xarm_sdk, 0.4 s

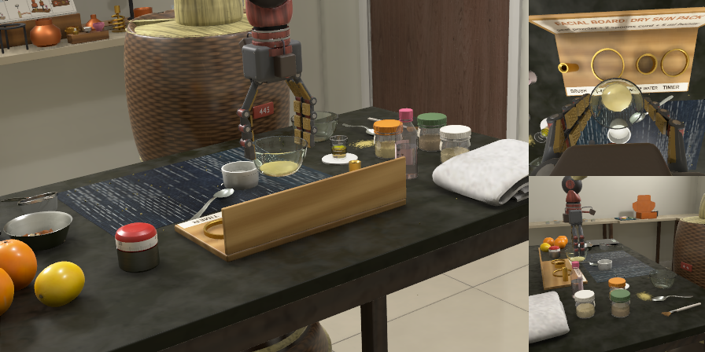R 574 -304 106, 0 0 -100, -16 -99 0, 102. Camera 1656 -1291 540, -71 63 -32, 68 73 -6
arm.set_servo_cartesian([574.1, -303.9, 106.4, 180.0, 0.1, -8.9])
arm.set_gripper_position(655)

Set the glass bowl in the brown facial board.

arm.set_servo_cartesian([642.2, -295.8, 91.0, 180.0, -0.4, -8.9])
arm.set_gripper_position(602)
